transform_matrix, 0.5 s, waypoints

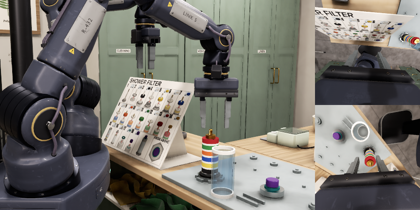R 466 31 179, 0 1 -100, -100 6 0, 50. L 268 300 324, 0 0 -100, 58 -82 0, 59. Base. Camera 324 -890 365, -1 99 -15, 100 1 0
right matrix: -0.055 -0.998 0.002 0.466 -0.998 0.055 0.007 0.031 -0.007 -0.001 -1.000 0.179; gripper: 0.050
left matrix: 0.815 0.579 0.001 0.268 0.579 -0.815 0.000 0.300 0.001 0.001 -1.000 0.324; gripper: 0.059
base: 0.000 0.000 0.000

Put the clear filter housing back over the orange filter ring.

right matrix: 0.845 -0.535 -0.002 0.474 -0.535 -0.845 0.008 -0.032 -0.006 -0.006 -1.000 0.172; gripper: 0.073
left matrix: 0.815 0.579 0.001 0.269 0.579 -0.815 0.001 0.299 0.002 0.000 -1.000 0.324
